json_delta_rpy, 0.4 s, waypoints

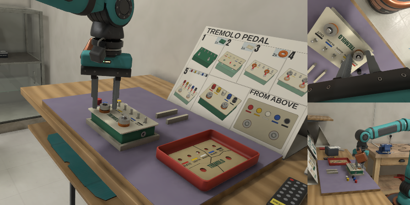R 587 187 80, 0 0 -100, -93 37 0, 35. Camera 354 -377 312, 52 78 -34, 85 -52 11

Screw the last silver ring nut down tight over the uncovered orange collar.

{"arm": {"position": {"x": 0.2, "y": -0.4, "z": 0.6}, "rotation": {"roll": 0.0, "pitch": 0.0, "yaw": 58.4}}}
